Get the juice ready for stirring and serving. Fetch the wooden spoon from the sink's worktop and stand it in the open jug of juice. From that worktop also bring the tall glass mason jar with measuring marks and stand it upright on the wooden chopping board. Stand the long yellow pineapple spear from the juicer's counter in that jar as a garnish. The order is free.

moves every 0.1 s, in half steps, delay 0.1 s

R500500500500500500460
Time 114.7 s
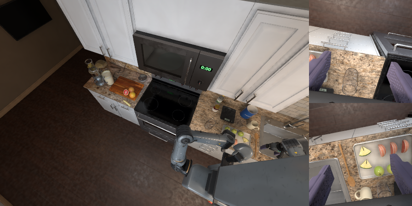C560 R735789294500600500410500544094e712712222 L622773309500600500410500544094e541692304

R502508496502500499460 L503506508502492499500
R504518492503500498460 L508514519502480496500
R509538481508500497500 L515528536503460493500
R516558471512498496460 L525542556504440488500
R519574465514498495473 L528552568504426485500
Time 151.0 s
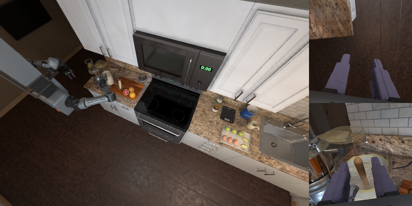C560 R320816553485516598599500515040e377775432 L208824547500600500434500425036e139741528

hold
hold
hold
R502494489
R503486473
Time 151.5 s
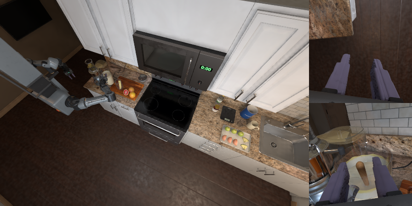C560 R320816552485516597599500515040e377775432 L208824547500600500434500425036e139741528

R508476453
R511468436e516482432
R511464429e514480422
R509466433
R508474448
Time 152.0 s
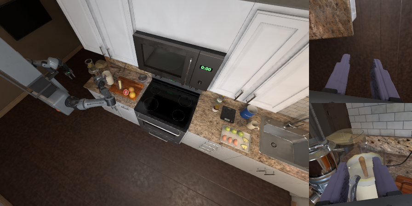C560 R322808537485516598599500515040e380771416 L208824547500600500434500425036e139741528

R505484469
R502492486
hold
hold
hold
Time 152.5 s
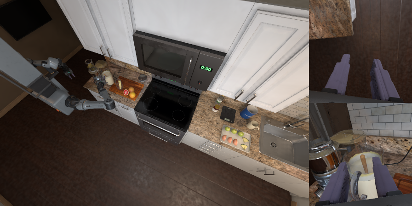C560 R323805531485517597599500515040e381770406 L208824547500600500434500425036e139741528

hold
hold
hold
hold
hold
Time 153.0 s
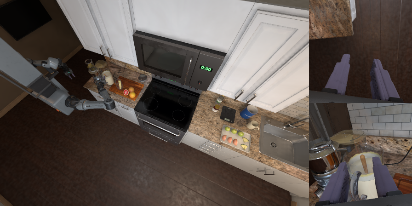C560 R323805531485516597599500515040e381770406 L208824547500600500434500425036e139741528

hold
hold
hold
hold
hold
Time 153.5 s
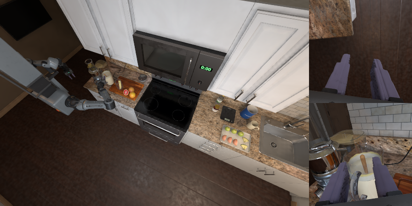C560 R323805531485516597599500515040e381770406 L208824547500600500434500425036e139741528

hold
hold
hold
hold
hold
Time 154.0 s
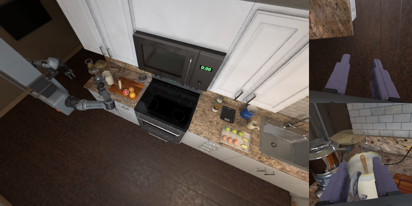C560 R323805531485516597599500515040e381770406 L208824547500600500434500425036e139741528

done
